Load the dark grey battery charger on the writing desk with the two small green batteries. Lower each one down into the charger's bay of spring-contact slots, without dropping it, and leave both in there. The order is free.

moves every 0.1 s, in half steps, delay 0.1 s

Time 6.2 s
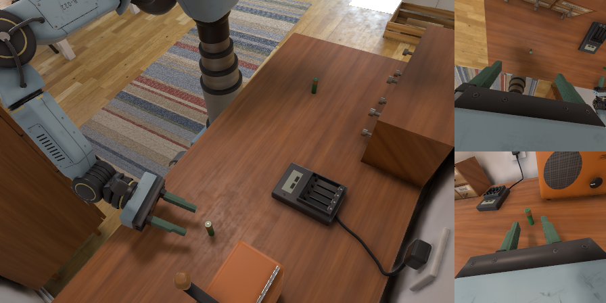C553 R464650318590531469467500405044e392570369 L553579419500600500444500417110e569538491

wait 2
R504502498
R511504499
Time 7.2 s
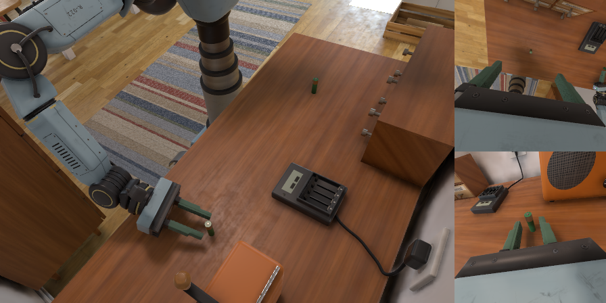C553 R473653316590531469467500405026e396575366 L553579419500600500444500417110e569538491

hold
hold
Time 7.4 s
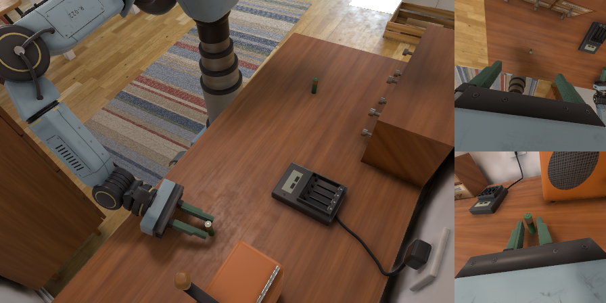C553 R474654316590531469467500405026e396576366 L553579419500600500444500417110e569538491

R500498500500500500474
hold
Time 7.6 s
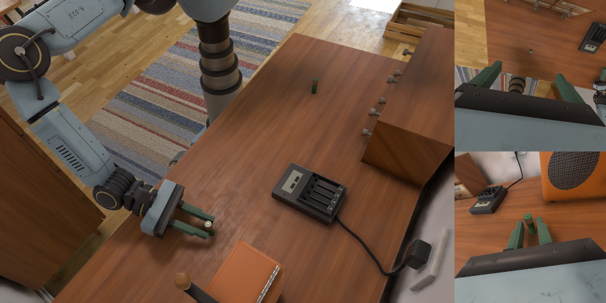C553 R474654316590531469467500405014e396576366 L553579419500600500444500417110e569538491

R500500500
hold
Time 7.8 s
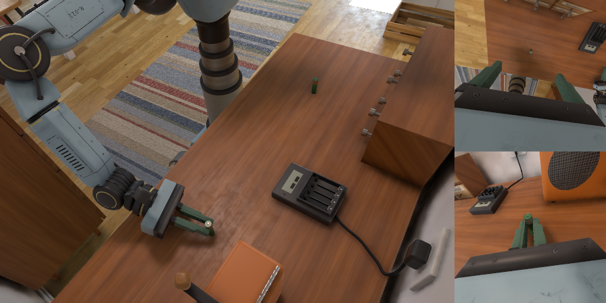C553 R474653316590531469467500405013e396576366 L553579419500600500444500417110e569538491

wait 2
R504486501500500503507
R510472503501502506500
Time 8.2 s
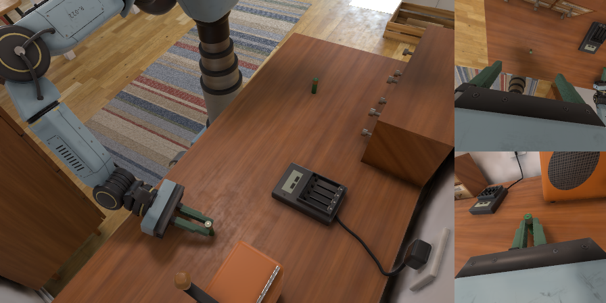C553 R474653316590531469467500405013e396575366 L553579419500600500444500417110e569538491

R522466508506504515500
R534468512510504526500
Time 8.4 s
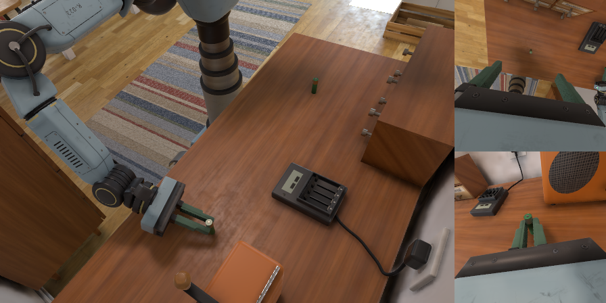C553 R476650316588534468466500406013e394572368 L553579419500600500444500417110e569538491

R543470517512506533500
R549474519512506533500
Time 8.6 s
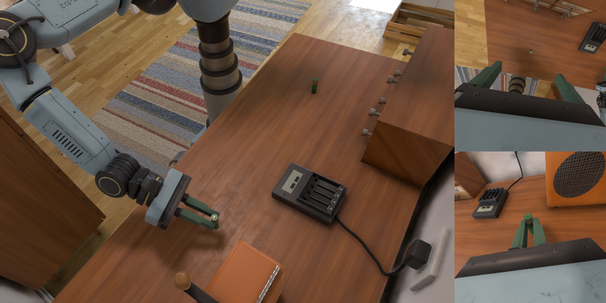C553 R480646317583545468464500407013e392569369 L553579419500600500444500417110e569538491

R544480516511506527500
R537488512509506520500
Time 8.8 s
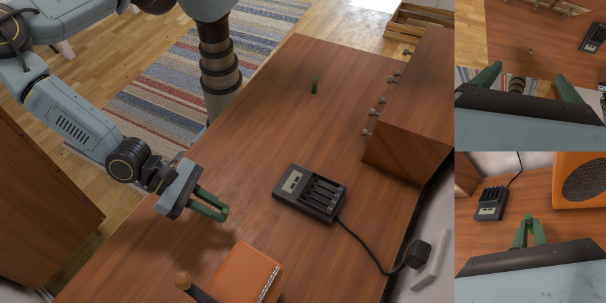C553 R485643319577556468462500407013e394566368 L553579419500600500444500417110e569538491

R534490512507504516500e530480483
R540488515507504516500
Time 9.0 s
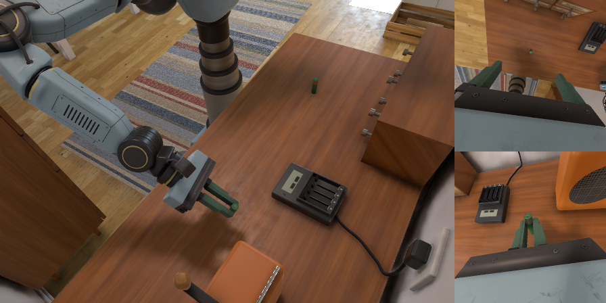C553 R489642321572562469460500408013e397564366 L553579419500600500444500417110e569538491

R553488520509504523500
R569488526513504529500
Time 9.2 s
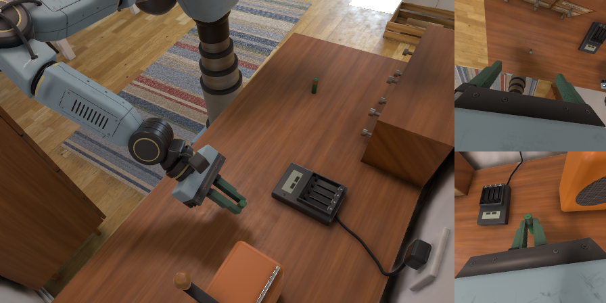C553 R494641322566568469458500409013e400566364 L553579419500600500444500417110e569538491

R571488527514506530500
R569488526514508530500e566640479
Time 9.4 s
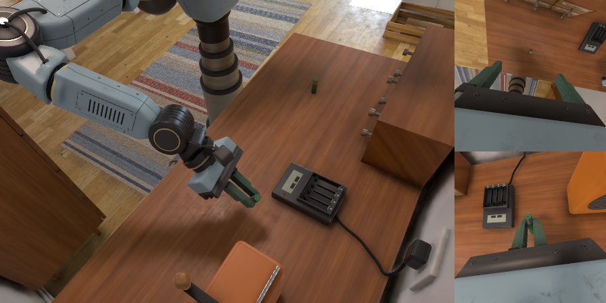C553 R502640325558577473457500410013e403579361 L553579419500600500444500417110e569538491

R571492527515508533500e602630480
R576494527515508533500
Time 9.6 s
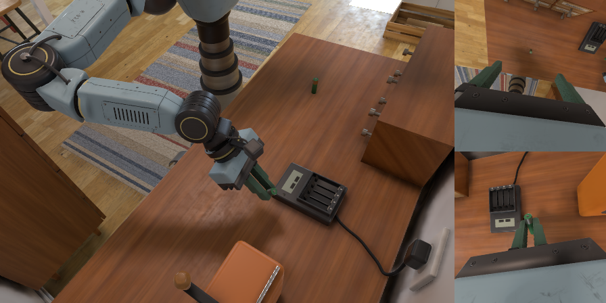C553 R510639328548584476454501411013e414594359 L553579419500600500444500417110e569538491

R572500529516508534500
R568502528517508532500e637530491
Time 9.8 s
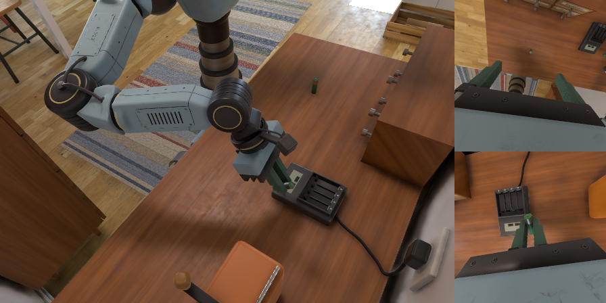C553 R518638331537591481451501413013e430602358 L553579419500600500444500417110e569538491

R561504527517508532500
R555506525517508532500
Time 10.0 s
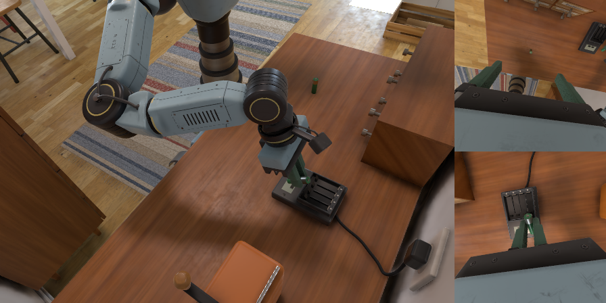C553 R526639334525596486449501414013e444603357 L553579419500600500444500417110e569538491

R546512523517508530500
R536518519517506527500
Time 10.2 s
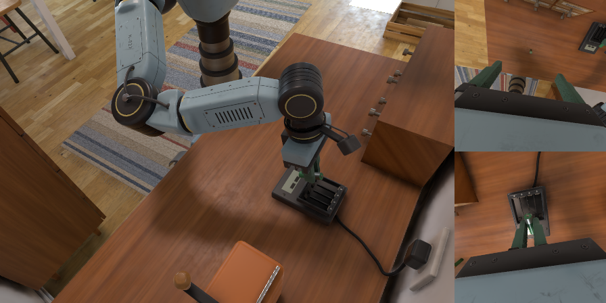C553 R532640337512599493446501416013e456603358 L553579419500600500444500417110e569538491

R523520513512504520500
R513516506
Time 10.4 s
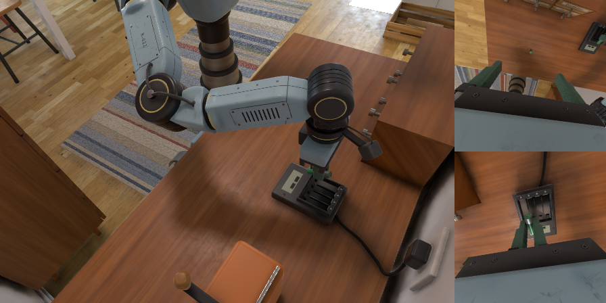C553 R535642339503600499444501417013e464602360 L553579419500600500444500417110e569538491

R504512501
R502504501500500500500
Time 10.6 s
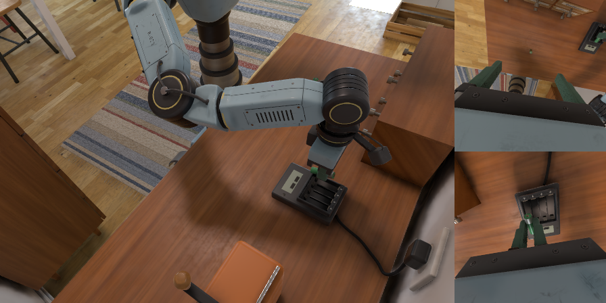C553 R536643339500600500444500417013e465603360 L553579419500600500444500417110e569538491

hold
R500500500
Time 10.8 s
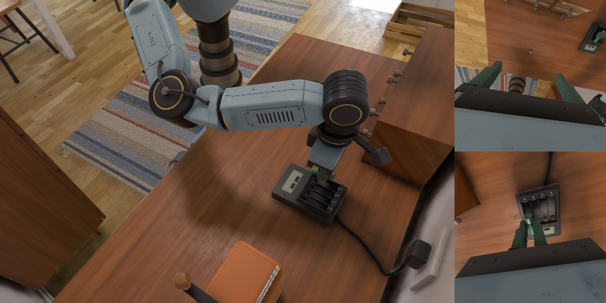C553 R536644340500600500444500417013e465603360 L553579419500600500444500417110e569538491

hold
hold
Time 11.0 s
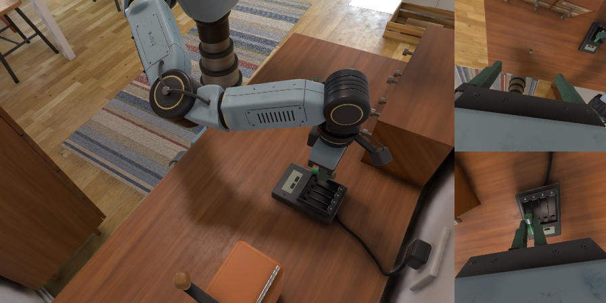C553 R536644339500600500444500417013e465603360 L553579419500600500444500417110e569538491

hold
R503510500500500500509
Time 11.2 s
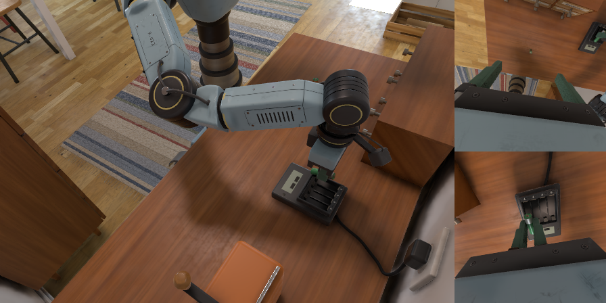C553 R536644339500600500444500417013e465603360 L553579419500600500444500417110e569538491

R506518499
R507522498
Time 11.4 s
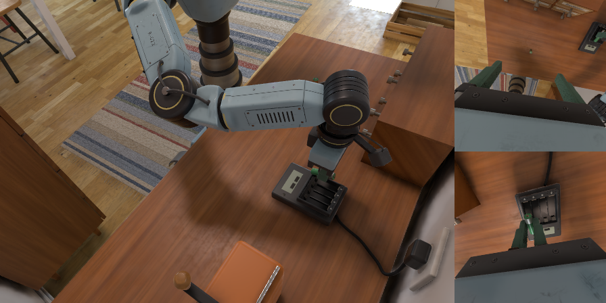C553 R536645339500600500444500417013e466603361 L553579419500600500444500417110e569538491

R505522497
R504522498
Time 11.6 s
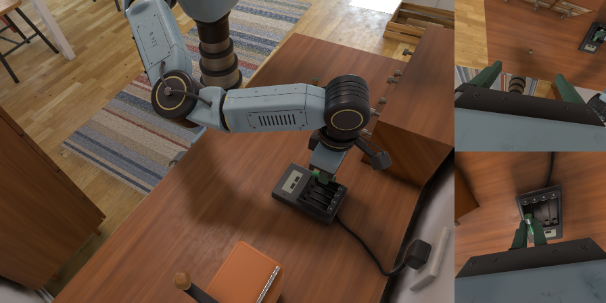C553 R537647339500600500444500417014e466604361 L553579419500600500444500417110e569538491

R504522498
R507514495
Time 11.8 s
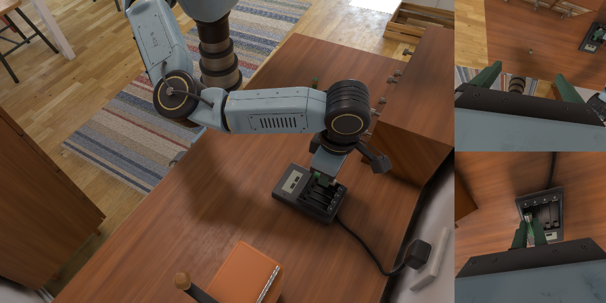C553 R538650339500600500444500417014e467604362 L553579419500600500444500417110e569538491

R511504493
hold
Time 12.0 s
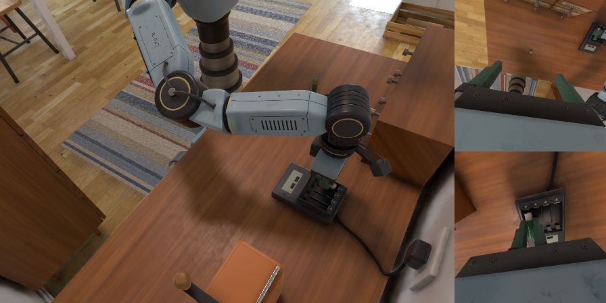C553 R538651338500600500444500417014e468604362 L553579419500600500444500417110e569538491

hold
hold
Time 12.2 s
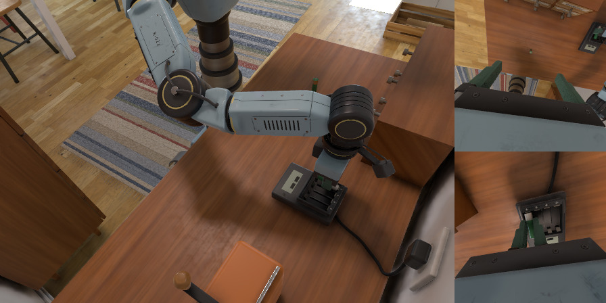C553 R539651338500600500444500417014e468604362 L553579419500600500444500417110e569538491

R501502498500500500510
R501502498500500500507
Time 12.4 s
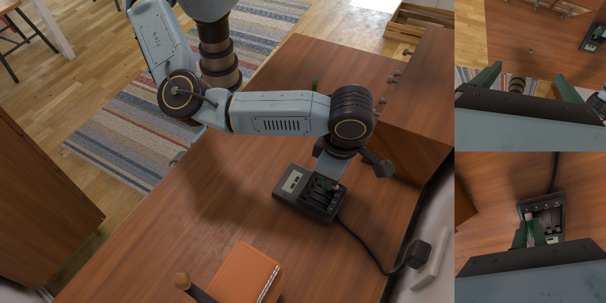C553 R539651338500600500444500417016e468604362 L553579419500600500444500417110e569538491

hold
hold
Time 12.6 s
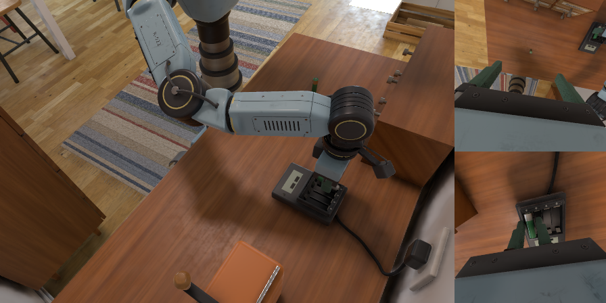C553 R539651338500600500444500417021e469604362 L553579419500600500444500417110e569538491

R499490502
R496476502
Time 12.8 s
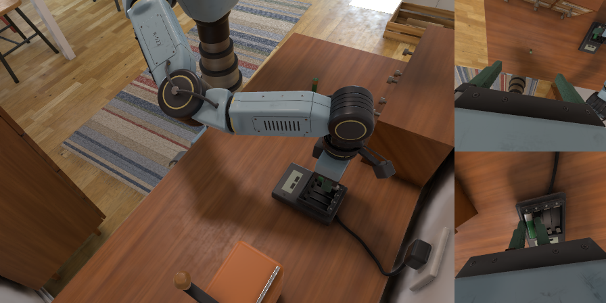C553 R539651338500600500444500417021e468604362 L553579419500600500444500417110e569538491

R486470507
R474478515
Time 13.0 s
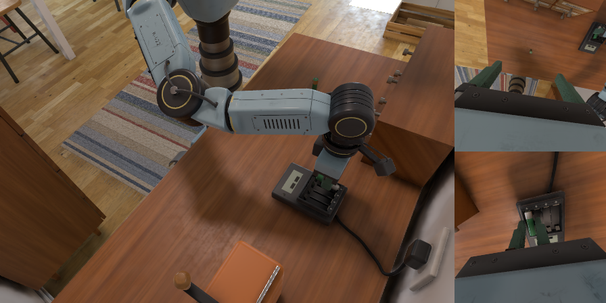C553 R538648338500600500444500417021e467603361 L553579419500600500444500417110e569538491

R474490515
hold
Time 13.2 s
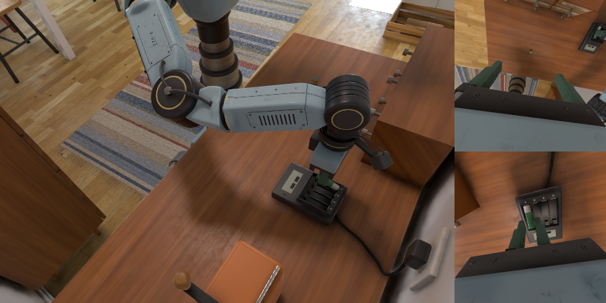C553 R535646340500600500444500417021e463604360 L553579419500600500444500417110e569538491

R499500502
hold
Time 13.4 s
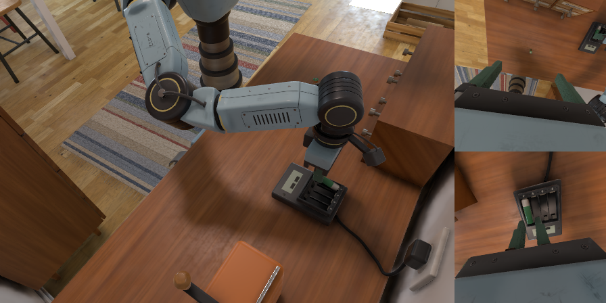C553 R535646341500600500444500417021e463604360 L553579419500600500444500417110e569538491

R500500500500500500479
hold
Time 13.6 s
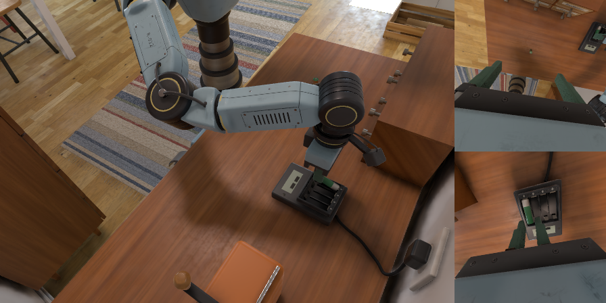C553 R535646341500600500444500417019e463604360 L553579419500600500444500417110e569538491

R500500500
hold
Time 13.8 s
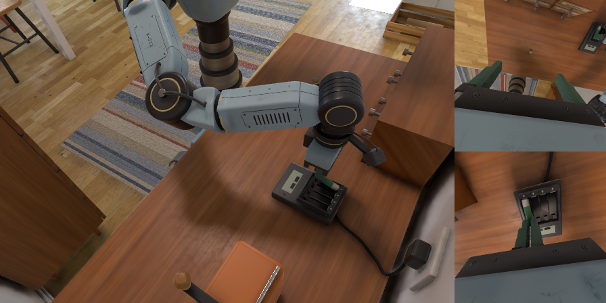C553 R535646341500600500444500417000e463604360 L553579419500600500444500417110e569538491

hold
hold
R502506501
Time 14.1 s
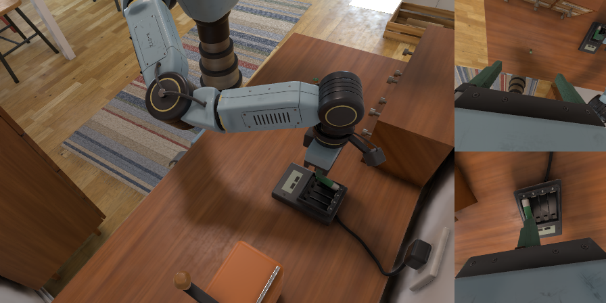C553 R535646341500600500444500417000e463604360 L553579419500600500444500417110e569538491

R502514501
R502518501
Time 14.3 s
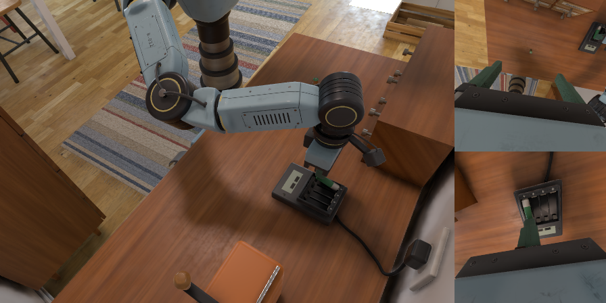C553 R535647341500600500444500417000e463604360 L553579419500600500444500417110e569538491

R501516498
R501518498
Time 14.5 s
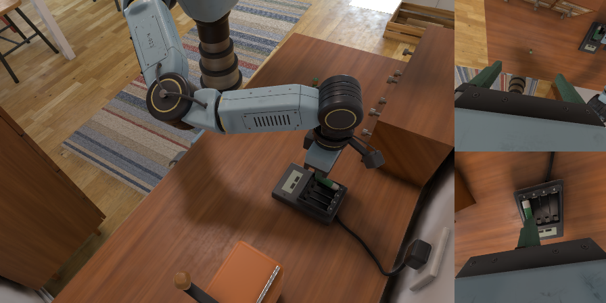C553 R535648341500600500444500417000e463605361 L553579419500600500444500417110e569538491

R503518500
R502510501
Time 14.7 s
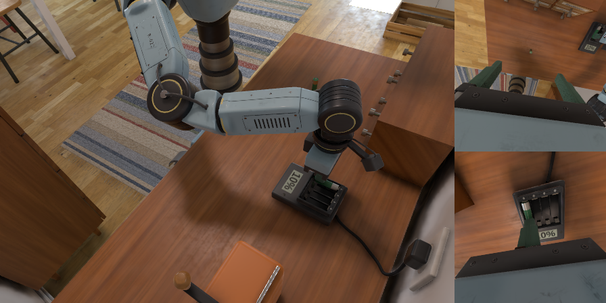C553 R535650340500600500444500417000e463605361 L553579419500600500444500417110e569538491

hold
hold
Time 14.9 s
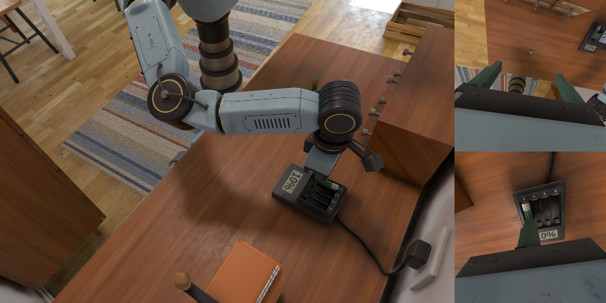C553 R535650341500600500444500417000e463605361 L553579419500600500444500417110e569538491

R499490504
R498476509500498497540
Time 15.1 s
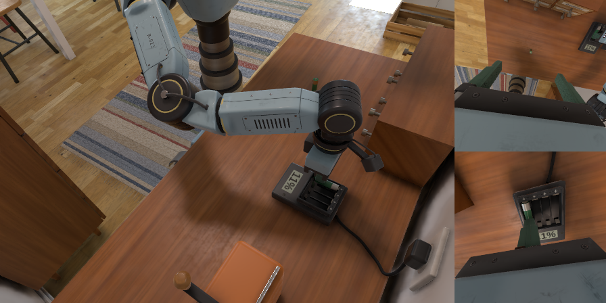C553 R535649341500600500444500417000e463605361 L553579419500600500444500417110e569538491

R499464514495490491540
R498464524488482483540
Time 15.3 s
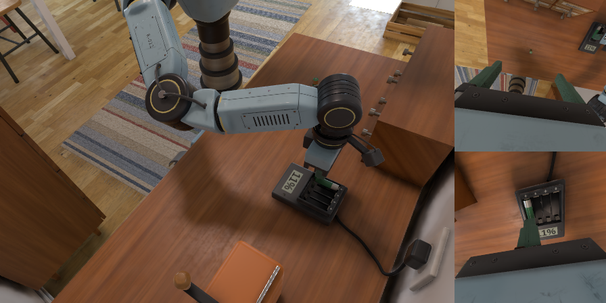C553 R535646342504600498447500415013e461604360 L553579419500600500444500417110e569538491

R497468532488478477532
R496472536489478475500
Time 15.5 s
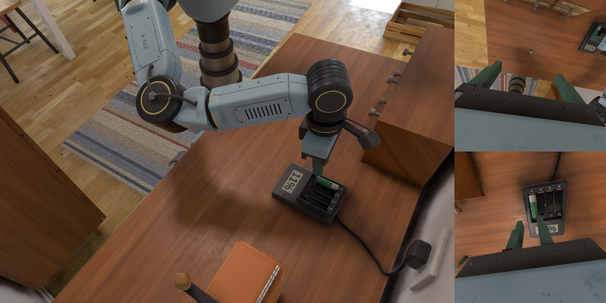C553 R535642346513599493454500411042e455605359 L553579419500600500444500417110e569538491

R496476543490476474500
R496480549490476474500
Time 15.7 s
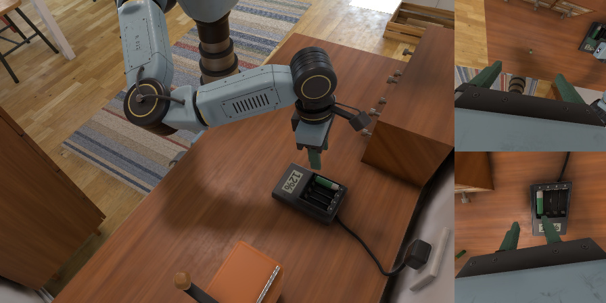C553 R534639351523597491462500407045e449605358 L553579419500600500444500417110e569538491

R495482553492476475500
R494484557493478474500
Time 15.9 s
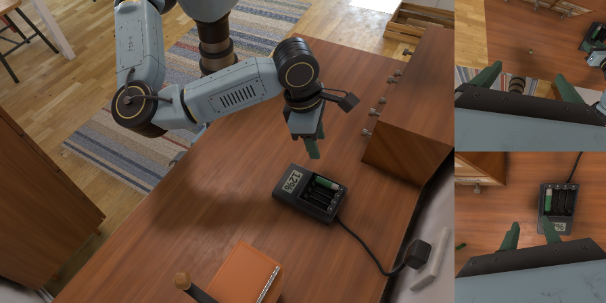C553 R534637356533594490471500404045e444605358 L553579419500600500444500417110e569538491

R493488562494478472500
R493490565497476472500
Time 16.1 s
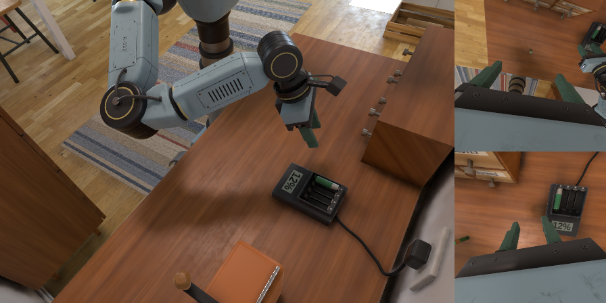C553 R533636363544589490479500402045e437606358 L553579419500600500444500417110e569538491

R495492566497476472500
R495496569497476472500
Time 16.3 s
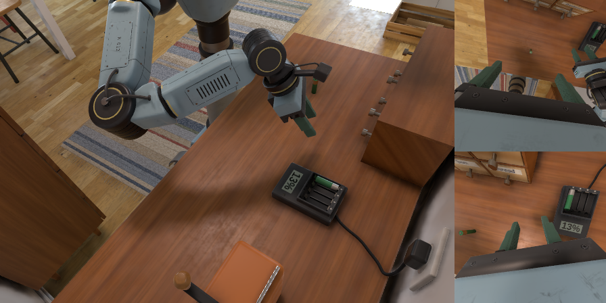C553 R533635371554584493488500401045e432606359 L553579419500600500444500417110e569538491

R494498570499476473500
R494500570502478473500
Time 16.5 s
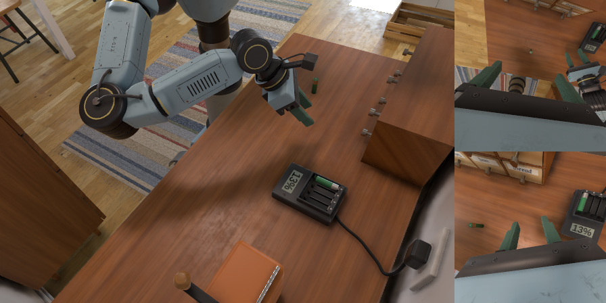C553 R532634378563578498497500400045e427606360 L553579419500600500444500417110e569538491

R496504571503478471500
R497506570503476471500
